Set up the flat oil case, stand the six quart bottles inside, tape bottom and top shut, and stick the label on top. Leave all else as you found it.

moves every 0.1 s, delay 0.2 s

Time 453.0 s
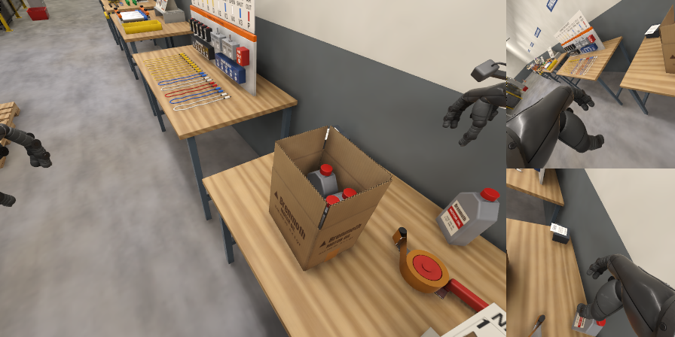C543 R629577366499600500522500598058t515510624i524583626m506583625r490540566l478539560e633541266 L413562313501599514491514401058t515489624i524417626m506416626r490460566l479461559e365554229 E500543

R553531492500512500500
R549537492500512500500
R545542492500512500500
R542543493500512499500
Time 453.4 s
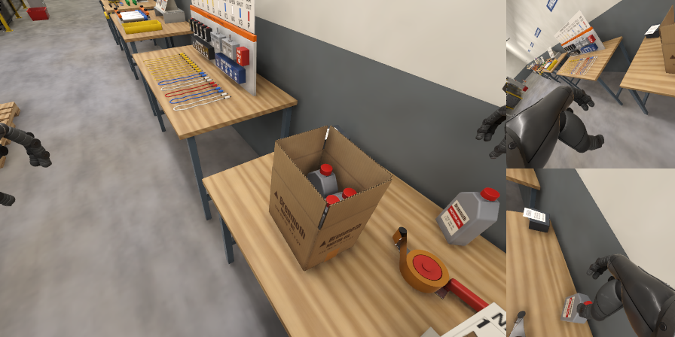C543 R650586363499600500537500593058t515510624i524583626m506583625r490540566l478539560e634544262 L413562313501599514491514401058t515489624i524417626m506416626r490460566l479461559e364554229 E500543

R540544493500511499500e498510504
R537544493500511499500e497509508
R530541494501509500500e497510508
R521537496501506499500e497511509
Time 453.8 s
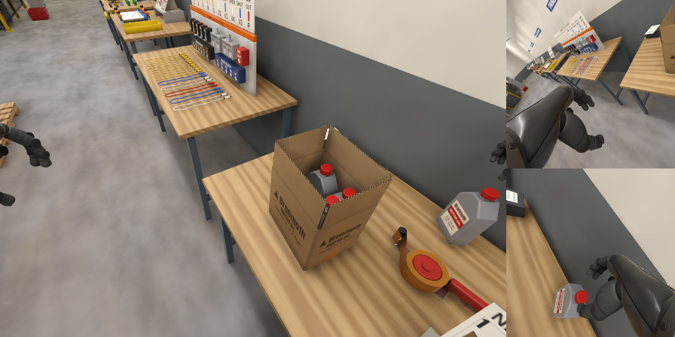C543 R666603360499600500551501586058t515510624i524583626m506583625r490540566l478539560e634549263 L413562313501599514491514401058t515489624i524417626m506416626r490460566l479461559e364554229 E500543

R512528498500503499500
R504518500
hold
R499502500
